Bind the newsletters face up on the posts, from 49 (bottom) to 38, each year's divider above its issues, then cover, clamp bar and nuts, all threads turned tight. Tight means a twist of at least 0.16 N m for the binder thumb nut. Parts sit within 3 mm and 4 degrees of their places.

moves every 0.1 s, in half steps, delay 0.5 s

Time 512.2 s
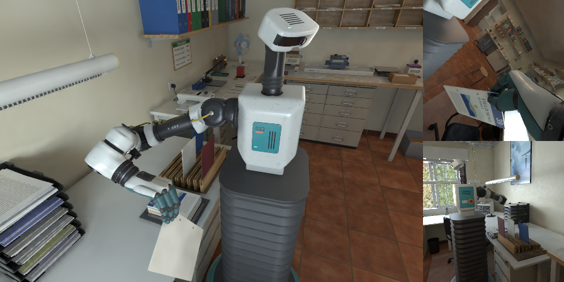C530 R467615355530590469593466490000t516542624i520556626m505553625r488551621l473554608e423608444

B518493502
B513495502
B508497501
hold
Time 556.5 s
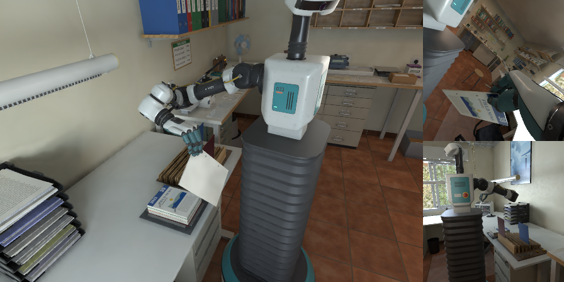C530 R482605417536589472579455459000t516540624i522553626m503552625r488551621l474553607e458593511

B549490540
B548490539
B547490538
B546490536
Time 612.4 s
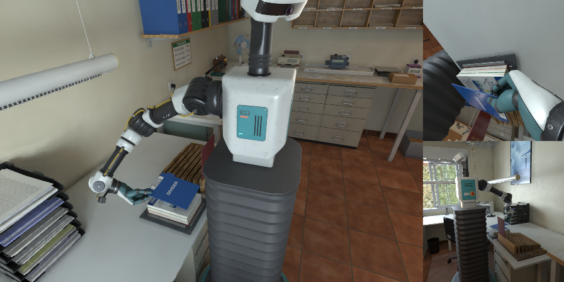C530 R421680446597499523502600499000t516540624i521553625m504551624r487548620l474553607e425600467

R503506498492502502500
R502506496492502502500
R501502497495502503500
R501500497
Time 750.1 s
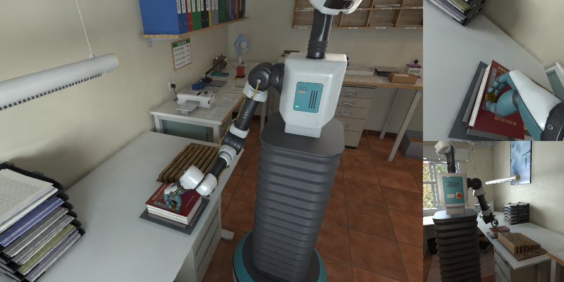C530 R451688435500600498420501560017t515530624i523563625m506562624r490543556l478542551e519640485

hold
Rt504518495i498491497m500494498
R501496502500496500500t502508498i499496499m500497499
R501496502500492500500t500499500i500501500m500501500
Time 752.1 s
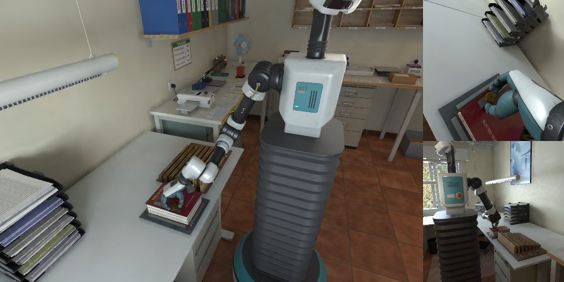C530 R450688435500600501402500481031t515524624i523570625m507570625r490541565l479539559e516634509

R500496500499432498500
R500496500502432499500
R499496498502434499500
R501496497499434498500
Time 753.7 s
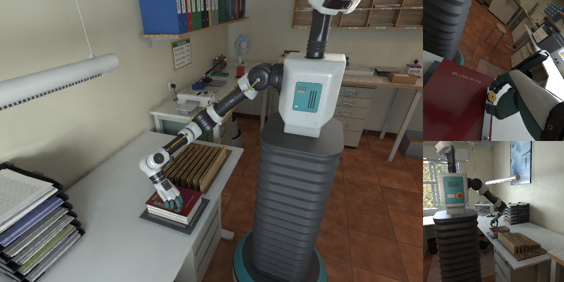C530 R450688435499600499584500445031t515524624i523570625m506570625r490541566l479539559e486617494

R501496502502500499500
hold
hold
R503494498t500505500i500496500m500496500
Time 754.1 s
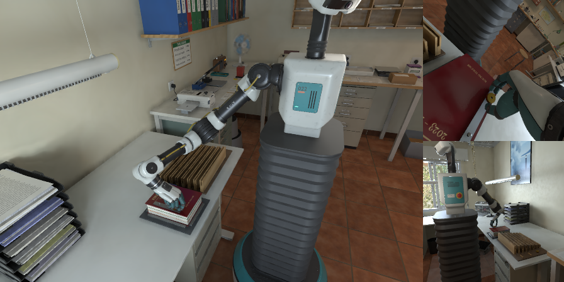C530 R451688434500600499598499479031t515524624i523570625m507570625r490541566l479539559e488619481

R501494497499502503500
R502494499i500496500m500496500
Rt500504500i500496500m500496500
R503496501500502500500t500501500i500496500m500496500
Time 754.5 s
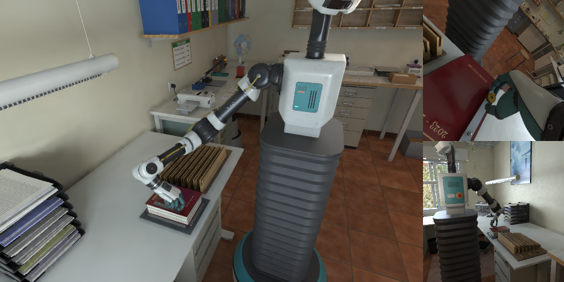C530 R450688435500600500598500480031t515524624i523570625m507570625r490541566l479539559e488619480

R503496501500504500500t500499500i500496500m500496500
R503496501500510500500i500501500m500496500
R503496501500518500500t500506499i500498500m500499500
R500496500500538500500t501515496i499495498m500496498r500500497l500501498
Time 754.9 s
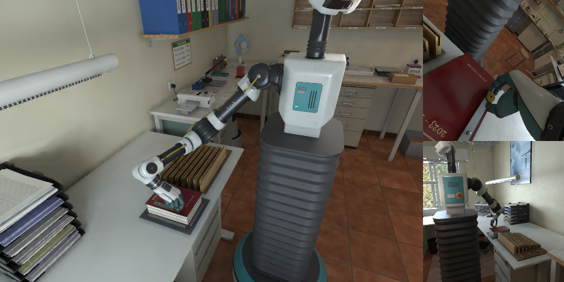C530 R450688434499600500598501479023t515528624i523566625m506566625r490541566l479539559e488619481

R501498502500558500500t501517496i499492498m499494497l501500497
R501498502500582500500t502513497i499493498m499494497r500500497l501501497
R503496501498600501500t503514496i499492498m499493497r500500497l501501497
R503496501498606501500t503516495i499491497m500493497r500500497
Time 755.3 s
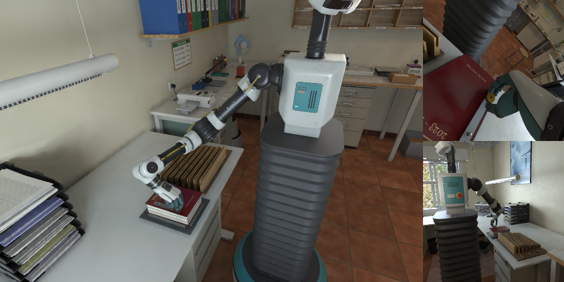C530 R450688434500600500597500476022t515527625i524564626m507562625r490541566l479539559e487619482

R503496501498600501500t504518495i498489497m500492497r500500497l500500498
R503496498498590501500t504519493i498488496r500500497l500500498
R503496498498578501500l500500498
R503496498498572501500r500501497l500501498
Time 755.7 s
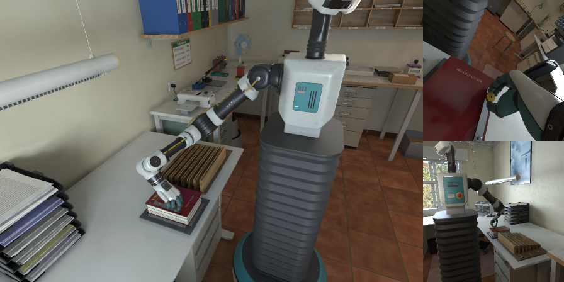C530 R450688434500600501583501444018t514530624i524564625m506562625r490541563l479539557e486617494

R503496498498568501500l500501498
R503496498498566501500
R502496496498568501500t505519494r499501499l500501499
R502496496498568501500
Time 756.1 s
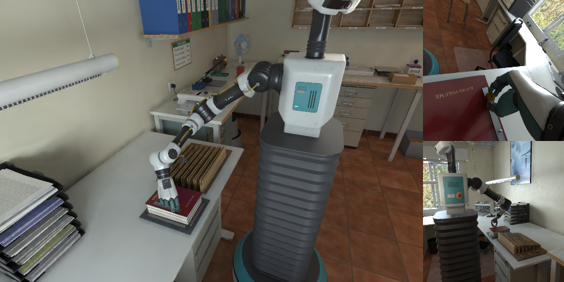C530 R450688435499600501530501405017t513531624i524564625m506562625r490541560l479540554e486609514

R502496496498576501500
R502496496499584503500
R502496496501594502500
R501496495501604502500t506520494r500501499
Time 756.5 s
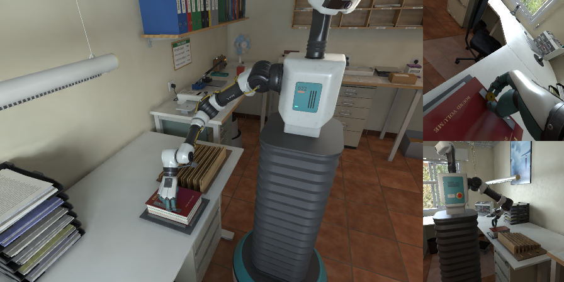C530 R450688435500600501483501401017t513531624i524563625m506561625r490542557l479541551e491609522

R500496496501610502500
R500496496501614502500
R500496496501616502500
R500496496501616502500
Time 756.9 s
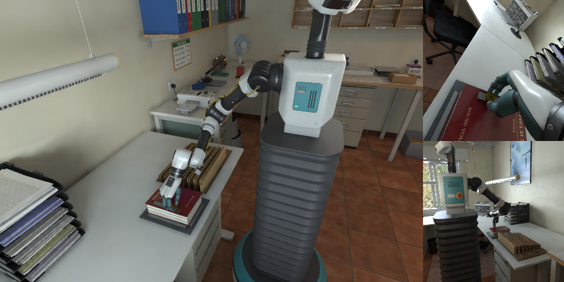C530 R450688435501600500438500421017t513530624i524563625m506561624r490542557l478542551e501618523

R500496496501616502500
R500496496503618501500
R500494496503608501500
R500494496503582501500t506522493m500494498
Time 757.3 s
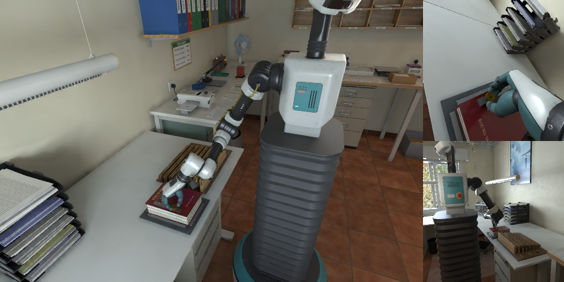C530 R450688435501600499402500481017t514530624i524563625m506560624r490543556l478542551e515634510

R498494497503554501500
R499494498503528501500
hold
R499494498500502500500
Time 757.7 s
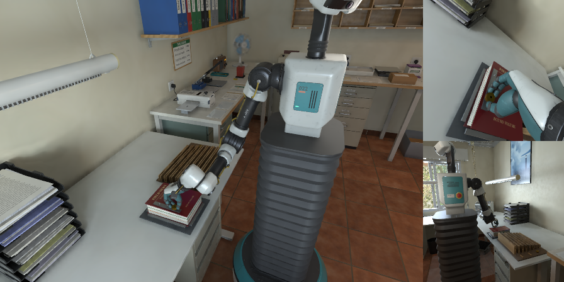C530 R450688435500600499417501556017t514529624i524563625m506560624r490543556l478542551e519640487

hold
hold
R499496498t507518494i498491497m500494497
R499496498501496502500t503508498i499496499m500498499
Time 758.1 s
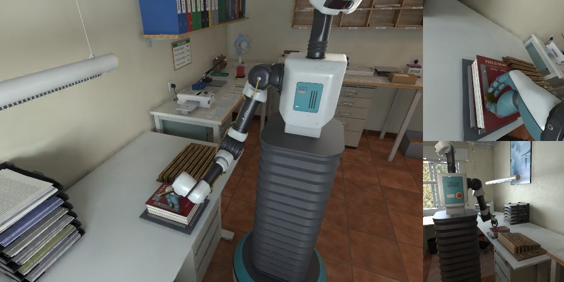C530 R451688435500600500446500584017t513530624i524563625m506561625r490543556l478542551e516638475

R499496498501492502500t500499500i500501500m500501500
R499496498500486500500t500497500i500503500m500503500
R499496498500470500500t500496500i500505500m500505500
R499496498500450500500t501495500i500506500m500508500r500499504l500499503
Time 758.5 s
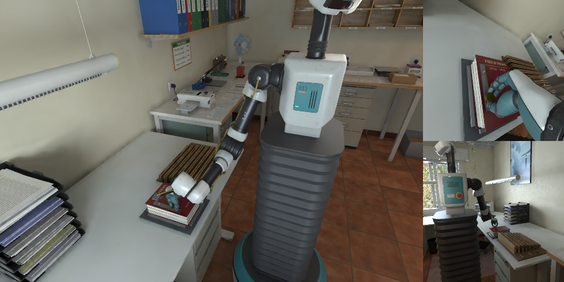C530 R451688435500600500447500585017t513530624i524563625m506561625r490543556l478542551e516638475

R502498499500422500500i500504500
R503496501500400500500t501499500m500504500r500498507l501498506
R503496501501386502500l500499503
R503496501501384502500t501501500r500501503l500500503
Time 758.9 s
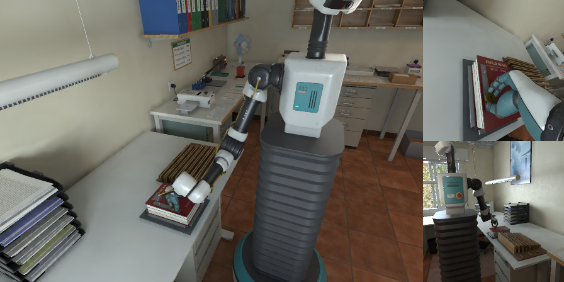C530 R450688435500600500443500582021t513527624i524564625m506563625r490543556l478542551e517638476

R502498499500382500500r500500502l500500502
R502498499499384498500r500500502
R501496497499384498500r500499502
R503496498497386499500l501500501
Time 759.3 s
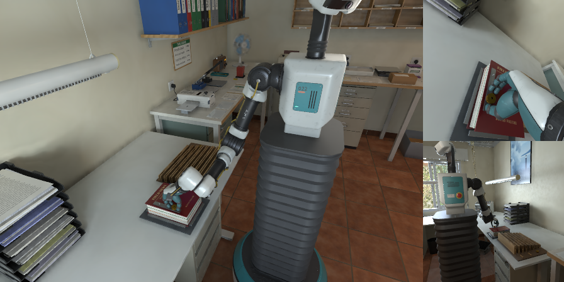C530 R450688434500600500412500548032t514523624i524570625m506570625r490541561l478540554e519640488

R502496496498396501500
R502496499498412501500
R501496497499422498500l500499501
R499496498499428498500
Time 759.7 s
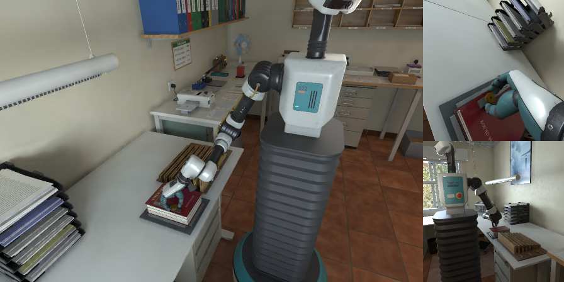C530 R450688435500600501404500472031t515524624i524570625m506570625r490541565l478540558e514632511

R499496498499432498500
R500496500500434500500
R502496499502432499500
R502496499502430499500
